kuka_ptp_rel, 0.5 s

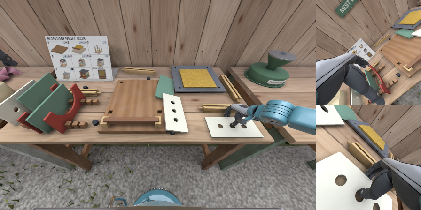R joints 88 79 -105 114 44 -44 58, 478 -382 16, 0 -1 -100, 100 -1 0, 40, tips 15 19 124, 23 74 125, 6 74 125. L joints 37 99 13 120 100 -89 32, 373 399 358, 0 0 -100, -100 0 0, 96, tips 15 12 123, 23 -106 124, 6 -106 125. Torso joints 289. Base. Head 0 48. Camera 154 0 493, 67 0 -74, 0 -100 0

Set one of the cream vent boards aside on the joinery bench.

R: PTP_REL {A1 -0.14, A2 0.07, A3 -0.04, A4 -0.08, A5 -0.11, A6 0.21, A7 0.01}
R: GRIP(53.3)
R: SET_thumb({thumb_x -1.3, thumb_y -30.0, thumb_z 5.0})
R: SET_index({index_x 1.4, index_y 18.1, index_z 2.0})
R: SET_middle({middle_x -0.1, middle_y 19.3, middle_z 3.2})
L: PTP_REL {A1 -0.17, A2 0.17, A3 0.07, A4 -0.01, A5 0.08, A6 0.16, A7 0.02}
